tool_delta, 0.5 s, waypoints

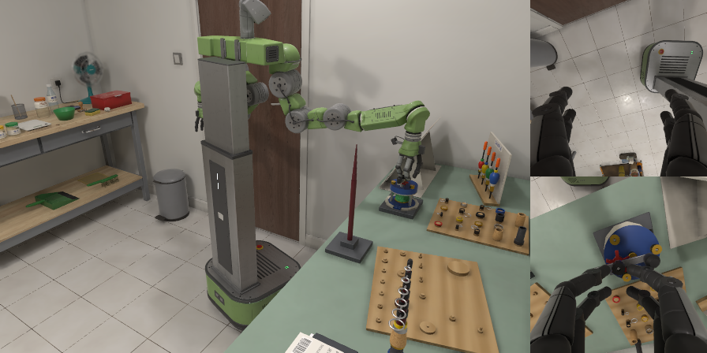R 551 652 1423, 0 100 0, 78 0 63, 22, tips 18 -19 147, 18 19 147, -18 19 146, -18 -19 147. L -368 696 2189, 0 100 0, 61 0 -79, 126, tips 18 74 147, 18 -74 147, -18 -74 147, -18 74 147. Base. Camera 820, -1 41 91, 100 3 0

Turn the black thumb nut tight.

R513495451500500500526t500486500i500513500m500514500r500486500 L500500500500500500500 B499500500
